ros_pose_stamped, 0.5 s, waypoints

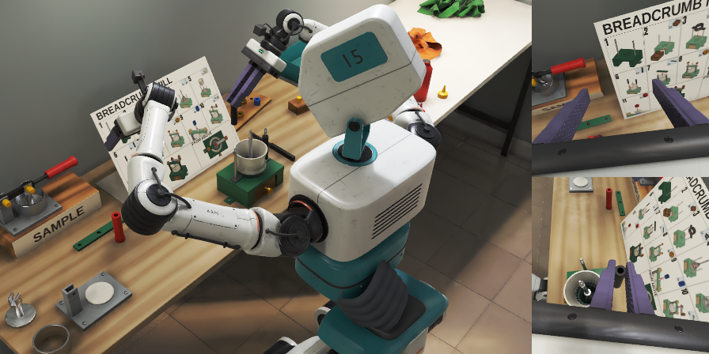R 505 -15 259, 11 68 -72, 99 -16 0, 16. L 562 286 253, 64 -3 -76, -5 -100 0, 102. Base. Camera -630 963 1231, 55 -54 -64, -69 -73 2
right_pose: {position: {x: 0.5051, y: -0.0146, z: 0.2595}, orientation: {x: -0.707, y: -0.600, z: -0.285, w: 0.241}}
right_gripper: {position: 0.0160}
left_pose: {position: {x: 0.5619, y: 0.2858, z: 0.2529}, orientation: {x: 0.939, y: -0.022, z: 0.343, w: 0.008}}
left_gripper: {position: 0.1022}
base: {forward: 0.0000, left: 0.0000, turn_left: 0.000}

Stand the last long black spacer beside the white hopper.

right_pose: {position: {x: 0.4284, y: 0.0459, z: 0.2550}, orientation: {x: -0.624, y: -0.685, z: -0.252, w: 0.279}}
right_gripper: {position: 0.0070}
left_pose: {position: {x: 0.5616, y: 0.2855, z: 0.2534}, orientation: {x: 0.939, y: -0.025, z: 0.342, w: 0.008}}
base: {forward: 0.0000, left: 0.0000, turn_left: -0.001}
